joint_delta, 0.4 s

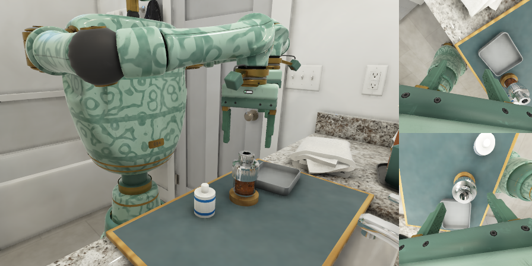R joints 92 8 -81 80 -137 122 94, 487 3 157, 0 0 -100, -91 -42 0, 80. L joints 103 52 -90 120 134 -114 150, 405 215 180, 0 1 -100, 71 -70 0, 70. Torso joints 365. Base. Camera 781 -445 323, -67 68 -28, 71 70 1

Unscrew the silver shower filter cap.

R492496509496489500549500 L500501500500500500499500 B500500500
